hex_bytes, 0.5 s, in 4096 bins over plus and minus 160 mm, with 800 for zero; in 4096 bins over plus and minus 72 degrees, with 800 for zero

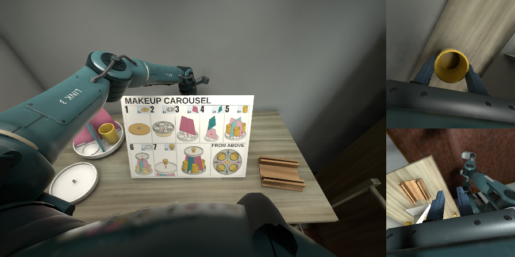R 450 343 71, -25 97 2, -8 0 -100, 25. L 16 522 569, 25 96 9, 33 0 -94, 57. Base. Head 19 48. Camera 584, 0 74 67, 100 0 0

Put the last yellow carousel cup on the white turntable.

800800800800800800C5486A806619800800800828800800800800800
